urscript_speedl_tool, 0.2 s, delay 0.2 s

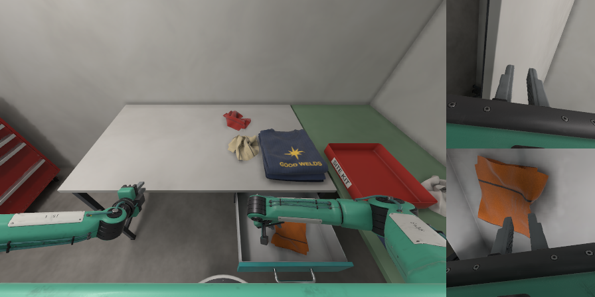R 232 749 266, 52 86 0, -86 52 -2, 22. L -345 609 373, -4 46 89, -4 -89 46, 20. Base. Head 0 45. Camera 1469, 0 71 71, 100 0 0

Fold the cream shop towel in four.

speedl(in_tool([-0.013, -0.037, -0.080, -0.50, 0.02, 0.01]), a=5) # right
rq_move(204) # right
speedl(in_tool([0.000, 0.000, 0.000, 0.00, 0.00, 0.00]), a=5) # left
rq_move(209) # left
set_base([0.000, 0.000, 0.00])
set_head([0.00, 0.00])
